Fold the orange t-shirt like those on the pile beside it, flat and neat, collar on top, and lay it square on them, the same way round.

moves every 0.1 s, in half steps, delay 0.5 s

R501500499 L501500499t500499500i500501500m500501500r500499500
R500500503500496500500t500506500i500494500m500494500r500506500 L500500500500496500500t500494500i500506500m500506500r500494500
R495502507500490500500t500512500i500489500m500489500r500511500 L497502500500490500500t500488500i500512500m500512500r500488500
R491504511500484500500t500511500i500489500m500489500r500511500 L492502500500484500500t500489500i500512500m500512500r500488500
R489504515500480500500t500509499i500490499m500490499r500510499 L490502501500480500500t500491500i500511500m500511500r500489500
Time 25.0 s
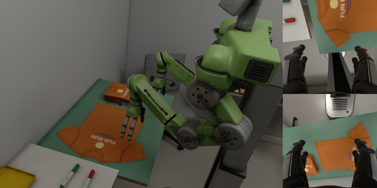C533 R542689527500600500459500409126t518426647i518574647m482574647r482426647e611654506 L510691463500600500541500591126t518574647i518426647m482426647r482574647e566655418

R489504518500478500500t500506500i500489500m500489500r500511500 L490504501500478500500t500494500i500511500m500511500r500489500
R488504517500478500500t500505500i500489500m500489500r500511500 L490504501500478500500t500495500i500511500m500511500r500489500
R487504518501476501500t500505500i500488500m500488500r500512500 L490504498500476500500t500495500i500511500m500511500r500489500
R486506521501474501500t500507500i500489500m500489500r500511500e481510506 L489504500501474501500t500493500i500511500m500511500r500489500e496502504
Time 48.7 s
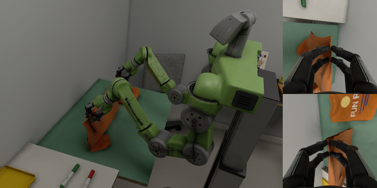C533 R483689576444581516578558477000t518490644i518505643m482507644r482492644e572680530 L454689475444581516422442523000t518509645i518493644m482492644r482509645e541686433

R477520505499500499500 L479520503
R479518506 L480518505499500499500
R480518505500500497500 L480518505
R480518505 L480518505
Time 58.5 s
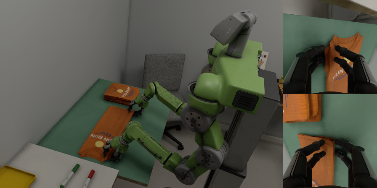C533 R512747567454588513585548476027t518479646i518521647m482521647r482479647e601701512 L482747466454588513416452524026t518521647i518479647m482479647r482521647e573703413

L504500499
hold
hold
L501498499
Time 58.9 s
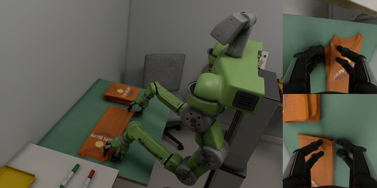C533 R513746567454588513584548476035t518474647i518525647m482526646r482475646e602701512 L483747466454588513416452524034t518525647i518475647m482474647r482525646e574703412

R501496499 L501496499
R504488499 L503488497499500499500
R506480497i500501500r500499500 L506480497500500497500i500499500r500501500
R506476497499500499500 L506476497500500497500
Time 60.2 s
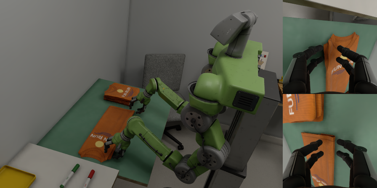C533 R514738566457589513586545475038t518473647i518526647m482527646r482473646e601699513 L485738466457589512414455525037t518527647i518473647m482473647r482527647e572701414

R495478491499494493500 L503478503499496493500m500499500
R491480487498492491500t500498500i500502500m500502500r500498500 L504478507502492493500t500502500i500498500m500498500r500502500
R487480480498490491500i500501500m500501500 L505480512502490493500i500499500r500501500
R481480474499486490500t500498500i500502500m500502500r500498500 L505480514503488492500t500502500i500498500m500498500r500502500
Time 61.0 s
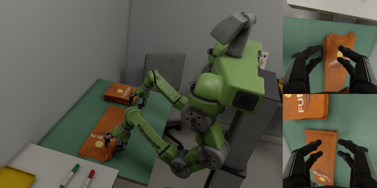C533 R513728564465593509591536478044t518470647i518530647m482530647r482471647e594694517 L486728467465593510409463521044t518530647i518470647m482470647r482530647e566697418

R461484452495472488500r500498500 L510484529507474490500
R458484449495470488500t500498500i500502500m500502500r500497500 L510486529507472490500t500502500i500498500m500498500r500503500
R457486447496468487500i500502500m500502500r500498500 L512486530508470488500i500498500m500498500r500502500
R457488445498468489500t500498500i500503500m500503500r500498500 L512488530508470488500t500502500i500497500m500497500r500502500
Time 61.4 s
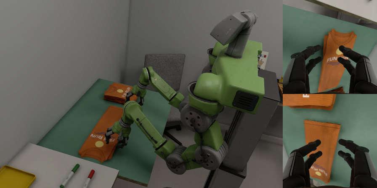C533 R506723555474596502596526494048t518468647i518532647m482532647r482469647e586689519 L488723471471595509405470505048t518532647i518468647m482468647r482532647e561695422

R456488443498468489500i500502500m500502500 L510490532509470489500i500498500m500498500
R454490444496468487500t500498500i500502500m500502500r500498500 L510492532509470489500t500502500i500498500m500498500r500502500
R454492444495468488500r500498500 L510492532509470489500
R457494447496468490500t500498500i500502500m500502500r500498500 L510494532509472489500t500502500i500498500m500498500r500502500
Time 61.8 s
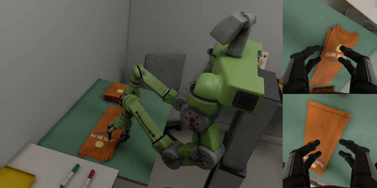C533 R497720544484599494597516515052t518466647i518533647m482533646r482466647e575682520 L490720478477597508404479483051t518534647i518467647m482467647r482534647e557693427

R458494449496470490500r500498500 L510496529507472490500r500502500
R458494452496472490500t500498500i500502500m500502500r500498500 L510496529507474490500t500502500i500498500m500498500r500502500
R461496455498472491500 L509496527509476492500
R466498460498476491500 L509498524507478493500
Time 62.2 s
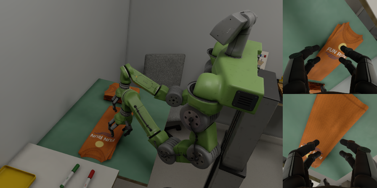C533 R488719533495599489593508536055t518464647i518535647m482535646r482465646e562674519 L492719485482598509408487462055t518536647i518465647m482465647r482535647e553692432

R483498475499486496500 L507498513503486494500r500501500
R496496490
hold
hold
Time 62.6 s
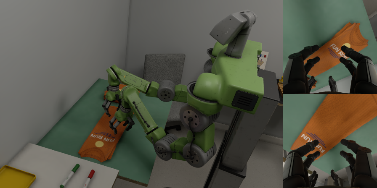C533 R479718522507599487583502556059t518463647i518537647m482537646r482463646e549665517 L494718492488599512418496444059t518537647i518463647m482463647r482537646e550692435

hold
R501500501
B500498502
B501492508
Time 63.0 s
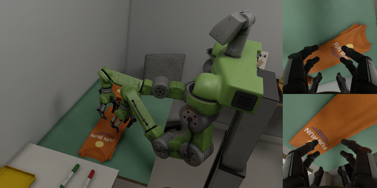C533 R475718518511599487577500563060t518462647i518537647m482537646r482462646e545662515 L495718494490599513423500437060t518538647i518462647m482463646r482538646e549691437

B502482517
B504472525
B505464533
B506457540
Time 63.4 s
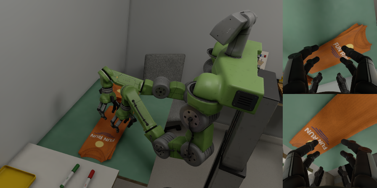C533 R475718518511599487577500563060t518462647i518537647m482537646r482462646e545663516 L495718494490599513423500437060t518538647i518462647m482463646r482538646e549691437

B507450547
B509445552
B510441556
B510439558
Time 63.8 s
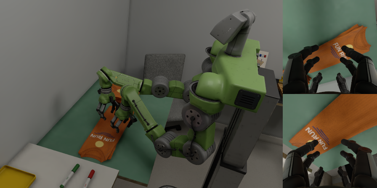C533 R474718519512599488573500569060t518462647i518537647m482538646r482462646e543663522 L495718496489599512428500431060t518538647i518462647m482463646r482538646e553691444

B510437560
B510437559
B510438558
B509442555
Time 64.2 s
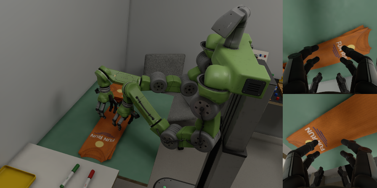C533 R471718521513599490563500578060t518462647i518537647m482538646r482462646e539663535 L496718501487599511437500422060t518538647i518462647m482463646r482538646e561691459

B509446552
B508451547
B506457541
B505464534
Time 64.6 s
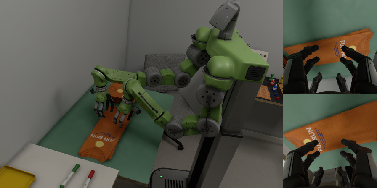C533 R467718523515599492545500589060t518462647i518537647m482538646r482462646e532663549 L495718509485599508455500411060t518538647i518462647m482463646r482538646e567691478

B504472526
B502481517
B501491508
hold
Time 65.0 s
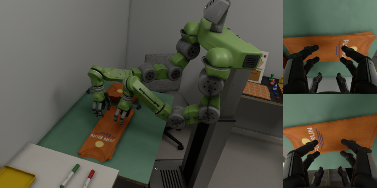C533 R464718524516599494533500594060t518462647i518537647m482538646r482462646e524663558 L493718514485599506467500406060t518538647i518462647m482463646r482538646e570691494

hold
hold
hold
hold
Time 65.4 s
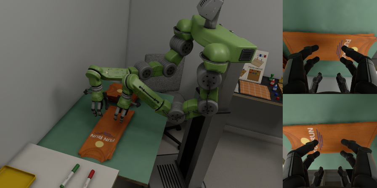C533 R462718524516599495526500596060t518462647i518537647m482538646r482462646e520663562 L492718516484599504474500404060t518538647i518462647m482463646r482538646e570691500

hold
hold
hold
R502500500 L502500500
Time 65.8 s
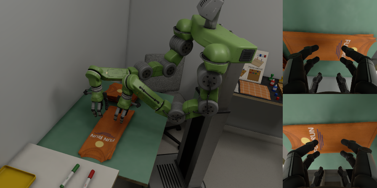C533 R462718523516599496526500596060t518462647i518537647m482538646r482462646e521663562 L492718515484599505474500404060t518538647i518462647m482463646r482538646e570691500

R502508502 L502508502
R503518506500500502500 L501520504500500498500
R501528508 L499528506500502498500
R501534510500502502500 L499532508500502498500
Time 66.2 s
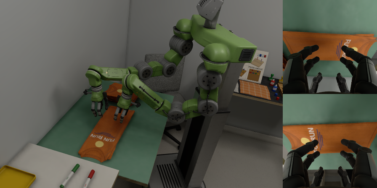C533 R462718524516599496526500596060t518462647i518537647m482538646r482462646e520663562 L492718516484599505474500404060t518538647i518462647m482463646r482538646e570691500

R503538510501502504500 L499536508
R503540508501502504500 L499540506498500498500
R503542508 L501542506498502498500
R501542506500502502500 L501542506500502498500
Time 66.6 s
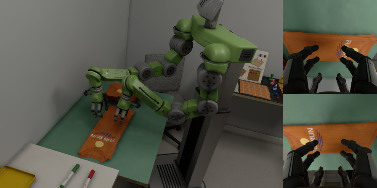C533 R462721524516599496526500596060t518462647i518537647m482538646r482462646e521665563 L492721516485599504473500404060t518538647i518462647m482463646r482538646e570693500

R501540506 L501540504
R501536504500500502500 L502538502
R502534502 L502534502
R504532499500500502500 L502532502
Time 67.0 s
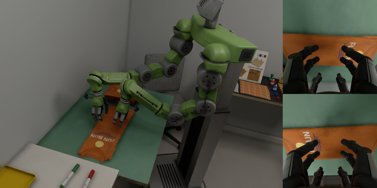C533 R462730526514599496528500596060t518462647i518537647m482538646r482462646e522671564 L492730518487599503473500404060t518538647i518462647m482463646r482538646e570697501

R502530502 L502528500
R502524502 L502524500
R502520502 L502520500
R502516500 L502518500
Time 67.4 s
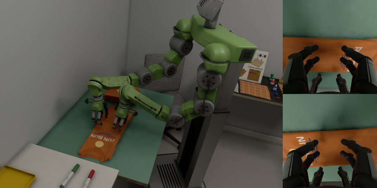C533 R462739527513599496528500596060t518462647i518537647m482538646r482462646e523675564 L491739518488599504472500404060t518538647i518462647m482463646r482538646e571700501

R502512500 L502512500
R502508500 L502508500
R502506502
hold
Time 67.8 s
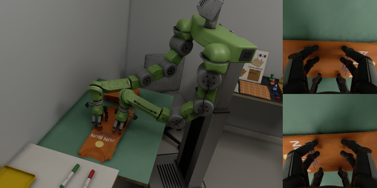C533 R462746527513599497528500596060t518462647i518537647m482538646r482462646e523677564 L491746518488599504472500404060t518538647i518462647m482463646r482538646e573702500

Ri500501500
Rt501500500
L500502500i500499500
R502502502
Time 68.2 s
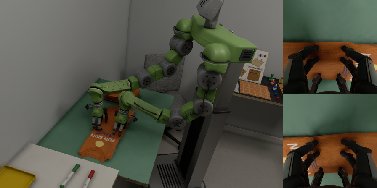C533 R462748527512599496528500596060t518462647i518537646m482538646r482462646e523677564 L492748518488599504472500404060t518538647i518462647m482463646r482538646e573702500

R502504502 L502504500
hold
Ri500502501
Rt500502500i500499500m500498500r500502500 Lt500498500i500502500m500501500r500498500
Rt500506499i500492499m500492499r500508499 Lt500494499i500508499m500509499r500491499
Rt500512498i500483497m500483497r500517497 Lt500488498i500517497m500517497r500483497
Rt500515497i500478495m500479495r500521495 Lt500485497i500522496m500522495r500479495
Rt500511499i500486498m500487498r500514498 Lt500489498i500515497m500514497r500486497
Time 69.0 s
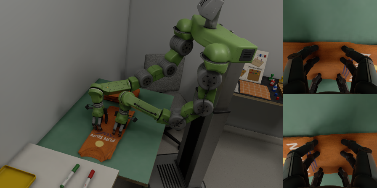C533 R462748527512599496528500596060t519462647i518537646m482537646r482462646e523677564 L492748518488599504472500404060t518538647i518462646m482463646r482538646e573702500

Ri500494500m500495500r500505500 Lt500497500i500503500m500503500r500497500
Ri500500502m500500502r500500502 Lt500506502i500491503m500490503r500510503
Rt500501501i500501502m500501502r500498502 Lt500511503i500485504m500484504r500516504
Ri500502502m500502502r500498502 Lt500511502i500485503m500486503r500514503
Rr500498501 Lt500509501i500487502
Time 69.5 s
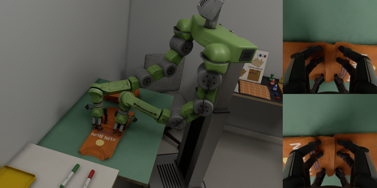C533 R462749527512599496528500596030t519475644i518520643m482520643r482480643e523677564 L491749518488599504472500404030t518525644i518479643m482481643r482520643e573702500

Rt500500501i500502501 Lt500506501i500490501
Li500492501
Ri500502501m500501501r500499501 Lt500499501i500498501m500501500r500499500
Rt500497501i500505501m500504501r500496501 Lt500493499i500510499m500510498r500490498
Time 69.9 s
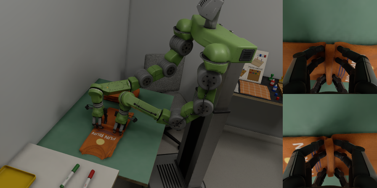C533 R462748527512599496528500596025t519478645i518518645m482519645r482481645e523677564 L492748518488599504472500404041t518530646i518473646m482472646r482529646e573702500

Rt500493501i500509501m500508501r500492501 Lt500485496i500523495m500522494r500478494
Rt500491501i500512501m500510500r500490500 Lt500478493i500531490m500530490r500471490
Rt500491501i500511501m500509500r500491500 Lt500486497i500519495m500518495r500482495
Rt500492501i500509501 Lt500495500i500506500m500505500r500495500
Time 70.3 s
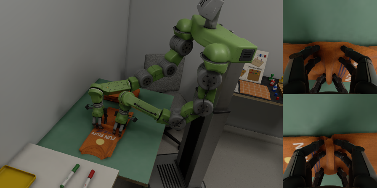C533 R462748527512599496528500596026t519478646i518519645m482520646r482480646e523677564 L491748518488599504472500404055t518535647i518465646m482467647r482533647e573702500

Rt499493500i500507501 Lt500500502i500498503m500498503r500502503
Ri500506501 Lt500500502i500497503m500498503r500502503
Rt499500500i500501500m500498500r500502500 Lt500501501i500497502m500498502r500503502
Rt500507499i500491498m500490498r500510498 Lt500504501i500494502m500495502r500506502
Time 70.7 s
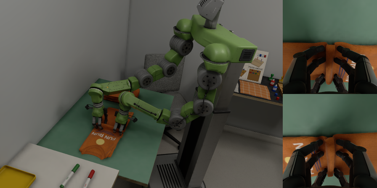C533 R462748527512599496528500596041t519472646i518528646m482529647r482471646e523677564 L492749518488599504472500404011t518517642i518490640m482490640r482510640e573702500

Rt501517496i500477494m500477493r500522494 Lt500509502i500488503m500488502r500512503
Rt501525492i500466488m500467487r500532488 Lt500511502i500485503m500484502r500516503
Rt500518495i500476492m500478492r500522492 Lt500510502i500486502
Rt500507500i500492499m500493500r500508499 Lt500509501i500488501m500492501
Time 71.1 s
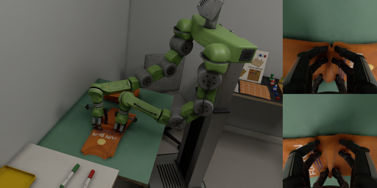C533 R462748527512599496528500596050t518467646i518532646m482532647r482468646e523677564 L492749518488599504472500404014t518517645i518487644m482487644r482512644e573702500

Rt500500502i500501503m500499502r500503501 Lt500507501i500490501
R502498500t500499502i500503503m500500502r500501502 Li500492501
Rt500499502i500503503m500501502r500500502 Lt500499500i500498501m500501500r500499500
Rt500496502i500506503m500504502r500497502 Lt500493499i500509499m500510498r500490498
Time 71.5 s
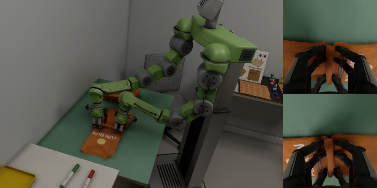C533 R462749527512599497528500596004t519487641i518507639m482509640r482489641e523677564 L491748518488599504472500404035t518527646i518476646m482474646r482527647e573702500

Rt500491502i500512503m500511502r500490502 Lt500485496i500521494m500521493r500479493
Rt500487502i500515502m500515502r500485502 Lt500479493i500531489m500529489r500470488
Rt500488502i500514502 Lt500486496i500519494m500518494r500482494
Rt500490501i500512501 Lt500495500i500506500m500505500r500495500
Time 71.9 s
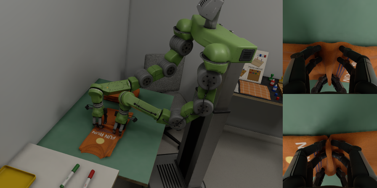C533 R462749527512599496528500596008t518486644i518510643m482511643r482488644e523677564 L491748518488599504472500404047t518532647i518469646m482470647r482529647e573702500

Rt500492501i500509501 Lt500499502i500498503m500501502r500499502
Ri500507501 Lt500500502i500497503m500500502r500500502
Rt500500501i500501501m500499500r500501500 Lt500501501m500499501r500501501
Rt500508499i500488498m500488498r500512497 Lt500503501i500496502m500497501r500504501
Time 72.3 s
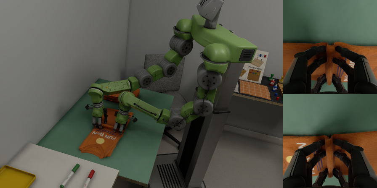C533 R462748527512599496528500596028t518477646i518521646m482523646r482477646e523677564 L492749518488599504472500404009t518515642i518490640m482490641r482510641e573702500

Rt500519494i500473491m500474491r500527490 Lt500507501i500491502m500491502r500510502
Rt500527489i500462483m500464483r500537483 Lt500509501i500488502m500488502r500513502
Rt500518494i500476491m500477491r500523491 Lt500508501i500488502m500489502r500511502
Rt500505500i500494500m500490498r500510498 Lt500507501i500490502
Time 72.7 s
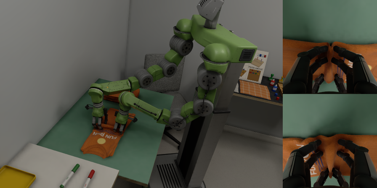C533 R462748527512599496528500596044t518470646i518530646m482527646r482473647e523677564 L492748518488599504472500404013t518516645i518487644m482488644r482512644e573702500

Rt500502501i500498501m500493499r500507499 Lt500503501i500494502m500499500r500501500
Rt500499501i500502501m500497499r500502500 Lt500499500i500502500m500505499r500495499
Rt500493502i500509503m500506501r500493502 Lt500491498i500512497m500514496r500487496
Rt500489503i500515504m500512503r500487503 Lt500485496i500521493m500521493r500479493
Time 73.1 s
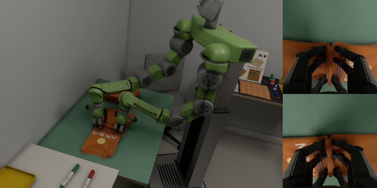C533 R462749527512599496528500596003t518488641i518507639m482510641r482491641e523677564 L491748518488599504472500404027t518522646i518480645m482479646r482521646e573702500

Rt500490503i500514504m500513503r500486503 Lt500486496i500520493m500519493r500481493
Rt500491503i500512503m500509502r500491502 Lt500493499i500509498m500509498r500491498
Rt500493502i500509502m500504501 Lt500498500i500502501m500503500r500497500
Rt500500501i500499500m500496499r500503499 Lt500498500i500501501m500502500r500498500
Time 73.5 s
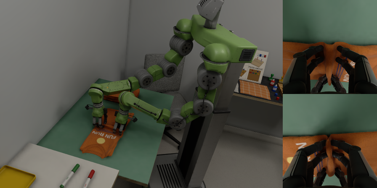C533 R462749527512599496528500596010t518486644i518511643m482512644r482489643e523677564 L491748518488599504472500404028t518523646i518479645m482480645r482520645e573702500

Rt500508498i500488497m500488497r500511497 Lt500502501i500496502m500497502r500503502
Rt500514495i500479493m500480493r500520493 Lt500505502i500491503m500491503r500509503
Rt500516494i500477491m500478492r500522492 Lt500506502i500490503m500490503r500510503
Rt500508498i500489497m500489497r500511497 Lt500506502i500491503m500491502r500508502
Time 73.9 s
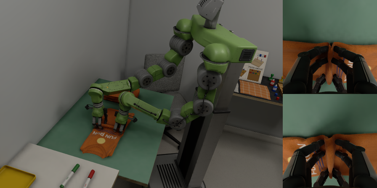C533 R462748527512599496528500596032t518476647i518524646m482524646r482476646e523677564 L492749518488599504472500404010t518515644i518489643m482489643r482511643e573702500

Rt500502501i500498501m500496500r500504500 Lt500506502i500492502m500495501
Rt500500502i500501502m500499501r500501501 Li500492502m500498500r500502500
Rt500500501m500499501r500500501 Lt501504501i500493501
Rt500499501i500501501m500500501 Lt501500500i500499501m500502500r500499500
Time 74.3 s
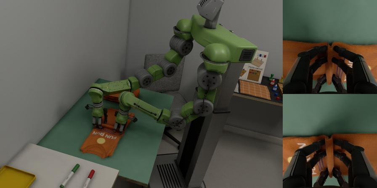C533 R462749527512599496528500596006t518487643i518509642m482510642r482490642e523677564 L491748518488599504472500404019t518518646i518483645m482482646r482518646e573702500

Rt500497501i500504502m500503501r500497501 Lt500496499i500504499m500505499r500495499
Rt500494501i500508502m500507501r500493501 Lt500492498i500511497m500511497r500489497
Rt500493502i500509502m500508502r500492502 Lt500488496i500516495m500516494r500484494
Rt500493502i500508502m500506501 Lt500491497i500512496m500512496r500488496
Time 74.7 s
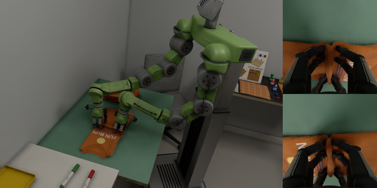C533 R462748527512599496528500596007t518487645i518510644m482512645r482488645e523677564 L491748518488599504472500404029t518522647i518478646m482478647r482522647e573702500

Ri500507502 Lt500496499i500505499m500505499r500496499
Rt500498501i500502501m500499500r500500501 Lt500498500i500502500m500502500r500498500
Rt500503499i500495498m500493498r500506498 Lt500499501i500500501m500500501r500500501
Rt500508498i500488496m500487496r500512496 Lt500502501i500497502m500496501r500504502
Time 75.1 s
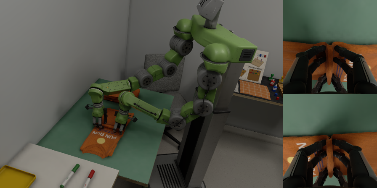C533 R462748527512599496528500596017t518484645i518516646m482517646r482483646e523677564 L491748518488599504472500404013t519515645i518487644m482487644r482512644e573702500

Rt500511496i500485494m500484494r500515494 Lt500503501i500495502m500494502r500506502
Rt500507498i500490497m500490497r500510497 Lt500504501i500495502r500506502
Rt500507498i500490497m500489496r500511496 Lt500501501i500498502m500499501r500502501
Ri500492498m500491497r500509497 Lt500498500i500503500m500504499r500495499
Rt500504499i500494499m500493498r500507498 Lt500493498i500510497m500512496r500487496
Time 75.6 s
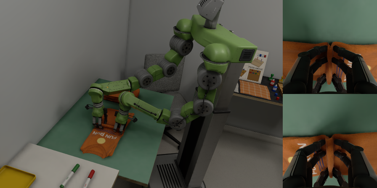C533 R462748527512599496528500596014t518484645i518514645m482514645r482485645e523677564 L492748518488599504472500404012t518514646i518487645m482487645r482512645e573702500

Rt500503500i500497500m500496499r500504499 Lt500489496i500516494m500517493r500482493
Rt500506498i500492497m500491497r500509497 Lt500485494i500521490m500521490r500479490
Ri500491496m500490496r500510496 Li500518491m500518491r500482491
Rt500512495i500483492m500482492r500518492 Lt500480490i500526485m500527485r500473484
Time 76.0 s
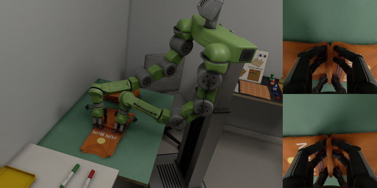C533 R462748527512599496528500596005t518488645i518509644m482510644r482489644e523677564 L491748518488599504472500404015t518516646i518485646m482483647r482517647e573702500

Rt500515493i500479489m500478489r500522489 Lt500479489i500528484m500528484r500472483
Rt500523487i500469481m500468480r500532480 Lt500474485i500535477m500535477r500464476
Rt500527484i500464476m500463475r500537475 Lt500473484i500537475m500537475r500463474
Ri500464475m500463474r500538474 Lt500472484r500462474
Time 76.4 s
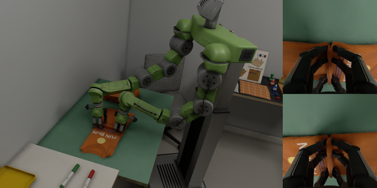C533 R462748527512599496528500596003t518490645i518509644m482509644r482490644e523677564 L491748518488599504472500404005t518512645i518491644m482491644r482510645e573702500

Rt501527484
Ri500463474
L502502502
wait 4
R502494502 L502494500
R502486502 L502488500
R502482502 L502484502
R502478500 L502480502m500537474
R502476500 L502476500
R502478500 L502476500
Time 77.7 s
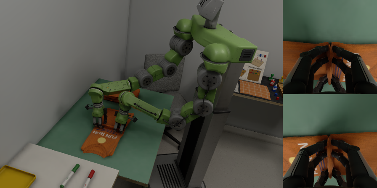C533 R462748527512599496528500596003t518490645i518509644m482509644r482490644e523677564 L491748518488599504472500404005t518511645i518491644m482491644r482509645e573702500

R500476502 L502478500
R502476502 L500476500
R502474500 L502476502
R502474500 L502474502
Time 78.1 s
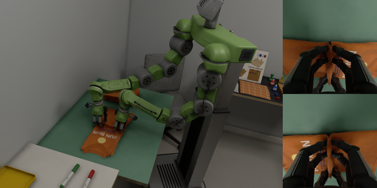C533 R462744527512599496528500596003t518490645i518509644m482509644r482490644e523676564 L491744518488599504472500404005t518511645i518491644m482491644r482509645e572701500

R502472502 L502472500
R502472502498500500500 L500472500
R502470500 L500472500498500500500
R502470502 L502470502
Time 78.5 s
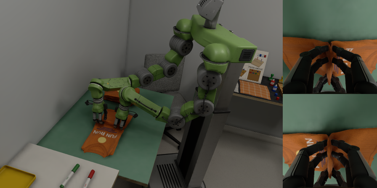C533 R462738527512599496528500596003t518490645i518509644m482509644r482490644e523675564 L492738519488599504472500404005t518511645i518491644m482491644r482509645e571700501

R502470502 L502470502
R502470502 L502470500
R502468500 L502468500498500500500
R502468500498500500500 L502468500
